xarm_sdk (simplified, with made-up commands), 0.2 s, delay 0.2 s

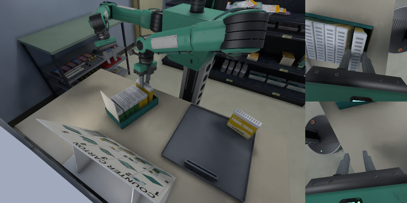R 454 -283 159, 4 35 -94, 100 -7 1, 34. L 456 -9 128, 12 -1 -99, -99 6 -12, 28. Base. Camera 874 440 617, -51 -48 -71, -68 73 -1
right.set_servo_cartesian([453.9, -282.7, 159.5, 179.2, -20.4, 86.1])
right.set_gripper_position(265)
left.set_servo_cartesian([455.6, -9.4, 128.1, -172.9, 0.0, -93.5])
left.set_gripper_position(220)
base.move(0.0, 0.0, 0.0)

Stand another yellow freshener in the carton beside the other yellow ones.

right.set_servo_cartesian([453.8, -282.6, 159.5, 179.1, -20.3, 86.1])
left.set_servo_cartesian([455.4, -9.1, 107.9, -172.0, 0.0, -93.4])
left.set_gripper_position(3)
